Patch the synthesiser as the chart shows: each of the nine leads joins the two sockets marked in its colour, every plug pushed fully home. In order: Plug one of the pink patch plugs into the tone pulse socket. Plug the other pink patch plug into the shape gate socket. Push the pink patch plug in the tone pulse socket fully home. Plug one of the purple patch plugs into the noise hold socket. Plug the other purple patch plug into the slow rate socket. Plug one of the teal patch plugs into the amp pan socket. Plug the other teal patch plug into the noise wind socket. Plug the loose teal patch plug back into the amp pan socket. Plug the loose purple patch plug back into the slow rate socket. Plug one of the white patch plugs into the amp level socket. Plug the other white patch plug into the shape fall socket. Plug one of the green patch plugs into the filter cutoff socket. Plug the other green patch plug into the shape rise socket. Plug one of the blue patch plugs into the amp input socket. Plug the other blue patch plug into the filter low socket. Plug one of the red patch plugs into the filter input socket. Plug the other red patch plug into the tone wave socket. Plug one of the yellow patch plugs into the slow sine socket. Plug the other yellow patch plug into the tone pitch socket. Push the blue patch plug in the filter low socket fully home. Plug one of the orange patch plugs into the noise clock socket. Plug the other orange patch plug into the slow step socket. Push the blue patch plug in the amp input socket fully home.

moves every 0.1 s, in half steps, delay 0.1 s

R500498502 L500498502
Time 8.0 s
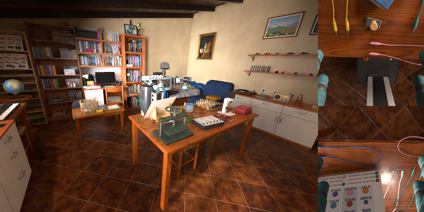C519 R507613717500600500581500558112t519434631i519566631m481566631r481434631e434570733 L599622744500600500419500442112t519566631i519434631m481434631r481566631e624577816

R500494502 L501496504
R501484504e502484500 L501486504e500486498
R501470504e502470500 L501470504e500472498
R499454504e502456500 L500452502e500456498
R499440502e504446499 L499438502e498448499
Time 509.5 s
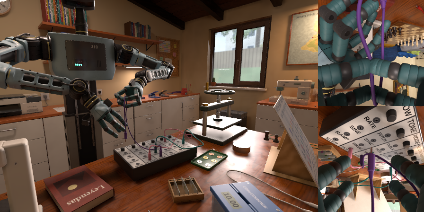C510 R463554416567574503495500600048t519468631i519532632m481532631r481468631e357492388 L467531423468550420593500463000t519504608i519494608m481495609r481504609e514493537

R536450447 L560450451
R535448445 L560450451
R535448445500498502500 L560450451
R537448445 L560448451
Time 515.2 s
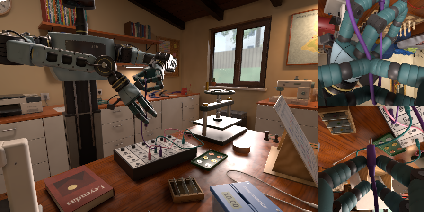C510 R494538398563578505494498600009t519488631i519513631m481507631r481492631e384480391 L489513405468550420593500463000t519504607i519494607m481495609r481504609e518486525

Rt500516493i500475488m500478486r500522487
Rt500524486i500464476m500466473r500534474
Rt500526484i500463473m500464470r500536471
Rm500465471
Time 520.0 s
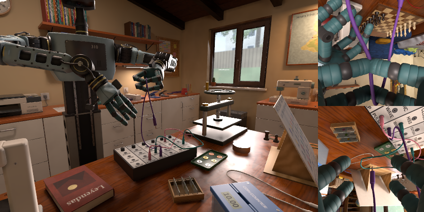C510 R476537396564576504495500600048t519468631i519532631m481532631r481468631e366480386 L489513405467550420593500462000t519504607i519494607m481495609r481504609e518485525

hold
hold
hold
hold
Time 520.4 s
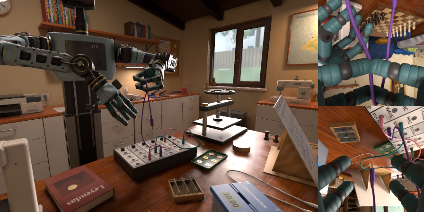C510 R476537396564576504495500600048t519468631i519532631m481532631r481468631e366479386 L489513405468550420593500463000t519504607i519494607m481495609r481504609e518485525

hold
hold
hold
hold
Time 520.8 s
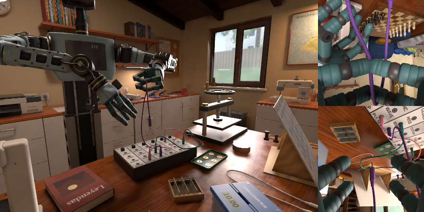C510 R476537396564576504495500600048t519468631i519532631m481532631r481468631e366479386 L489513405468550420593500463000t519504607i519494607m481495609r481504609e518485525

hold
hold
hold
hold
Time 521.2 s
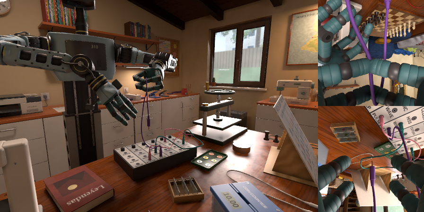C510 R476537396564576504495500600048t519468631i519532631m481532631r481468631e366479386 L489513405468550420593500463000t519504607i519494607m481495609r481504609e518485525

hold
hold
hold
hold
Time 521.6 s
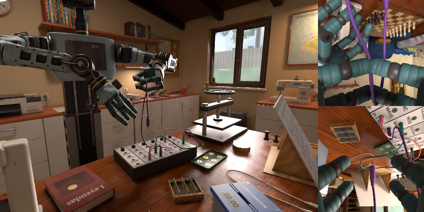C510 R476537396564576504495500600048t519468631i519532631m481532631r481468631e366479386 L489513405468550420593500463000t519504607i519494607m481495609r481504609e518485525

hold
hold
R520502504500500502500t500507500i500493500m500495500r500507500
R543502508t500510500i500490500r500510500
R559502509t500505500i500495500m500495500r500505500
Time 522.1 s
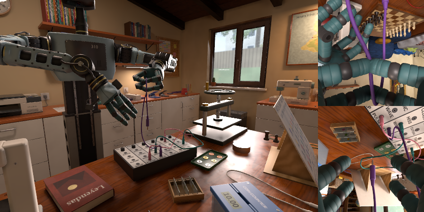C510 R477537396564577504495500600045t519469631i519531631m481531631r481469631e367479386 L489513405468550420593500463000t519504607i519494607m481495609r481504609e518485525

R563502507498500502500t500505500i500495500m500495500r500505500
R559500505m500494500e566498518
R555500505t500503499i500495499m500495499r500505499
R547498504t500511497i500483495m500483495r500517495
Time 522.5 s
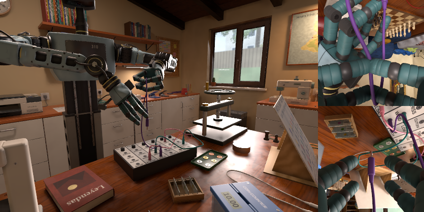C510 R488537397563578504494499600030t519477631i519523631m481525631r481477631e378480388 L489513405468550420593500463000t519504607i519494607m481495609r481504609e518485525

R534498503t500499500i500499500m500499500r500501500
R520498502t500497501i500504501m500502501
Ri500508502r500492502
hold
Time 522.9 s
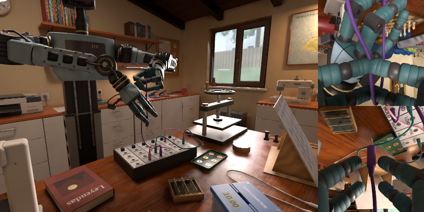C510 R495537398563578504494500600022t519480630i519518630m481519630r481482630e384480391 L489513405468550420593500463000t519504607i519494607m481495609r481504609e518485525

hold
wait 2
R494498501
R492498499
R492498499
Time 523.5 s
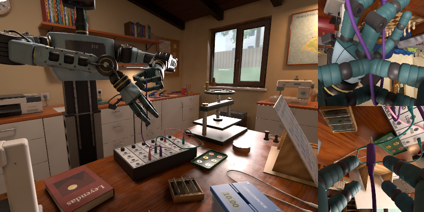C510 R495537398563578503494500600028t519478631i519522631m481522631r481478631e385480391 L489513405468550420593500463000t519504607i519494607m481495609r481504609e518485525

hold
hold
hold
Rt500505500i500496500m500495500r500504500
R496500502
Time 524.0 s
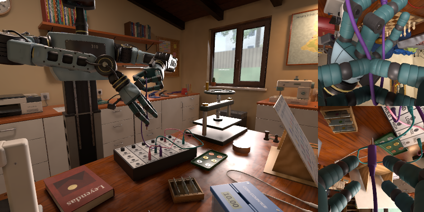C510 R494537397563578503494500600028t519478631i519522631m481522631r481478631e384480391 L489513405468550420593500463000t519504607i519494607m481495609r481504609e518485525

Rt500505500i500496500m500495500r500504500
Rt500505500i500496500m500495500r500504500
Rt500505500i500496500m500495500r500504500
Rt500505500i500496500m500495500r500504500
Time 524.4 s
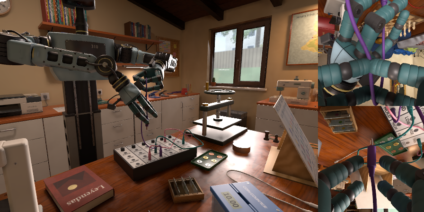C510 R494538397563578503494500600016t519485631i519517631m481515631r481483631e384480391 L489513405468550420593500463000t519504607i519494607m481495609r481504609e518485525

Rt500505500i500496500m500495500r500504500
Rt500505500i500496500m500495500r500504500
Rt500503500i500498500m500495500r500504500
Rt500499500i500501500m500495500r500504501
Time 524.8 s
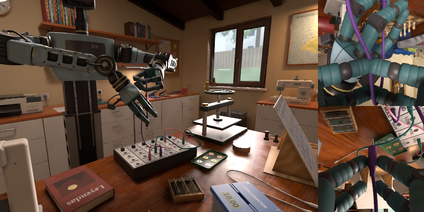C510 R494538397563578503494500600008t519490631i519514631m481510631r481487631e384480391 L489513405468550420593500463000t519504607i519494607m481495609r481504609e518485525

Rm500495500r500504501
Rr500505500
Rr500506500
Rt500511495i500484493m500485492r500515492
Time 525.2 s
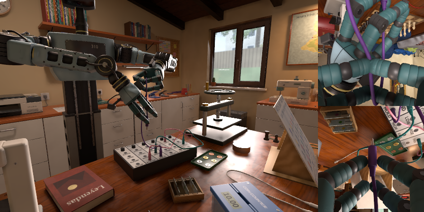C510 R494538397563578503494500600010t519489631i519515631m481506632r481491632e384480391 L489513405468550420593500463000t519504607i519494607m481495609r481504609e518485525

Rt500505500i500495500m500498500r500504500
Rt500504498i500494498m500492496r500508496
Rt500513493i500478489m500477486r500524486
Rt500523485i500464476m500464472r500536472
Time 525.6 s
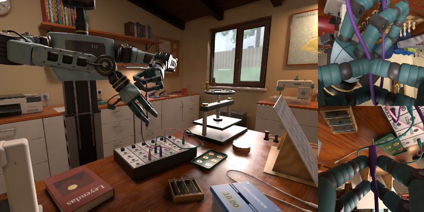C510 R494538397563578503494500600007t519491631i519514631m481505631r481493632e384480391 L489513405468550420593500463000t519504607i519494607m481495609r481504609e518485525

Rt500525484i500461472m500461468r500539468
Rm500462468
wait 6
R496498502 L496500502
R493498507 L492500505
R485500513 L483502513
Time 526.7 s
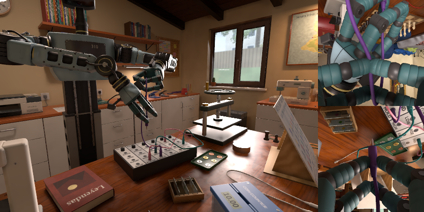C510 R494538398563578503494500600004t519493629i519513631m481504631r481495631e384480391 L489513405468550420593500463000t519504607i519494607m481495609r481504609e518485525

R461506533500500498500 L461508533
R435510556500500496500 L435514556
R412512576499498494500 L410518576
R401514585501498492500 L399522585
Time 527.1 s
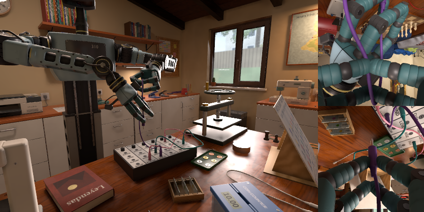C510 R489538402564577503495500600004t519493629i519513631m481504631r481495631e379480389 L485515410468550420593500463000t519504607i519494608m481495609r481504609e518485529

R403522585t500523486i500461471 L399526583
R412532578501498494500 L408536574
R439552555 L434554554
R463572533 L461574531
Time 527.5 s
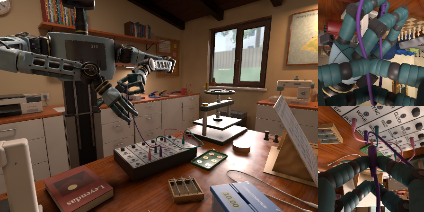C510 R474542416567574503494501600004t519493629i519513631m481504631r481495631e367484387 L469519423468550419593500463000t519504607i519494608m481495609r481504609e516487538

R483588515e497544512 L481588516e488534503
R493594507500500500500e505544516 L493596507e488536497
R496590502 L498590504e487534493
R494580503 L496580502e488534495
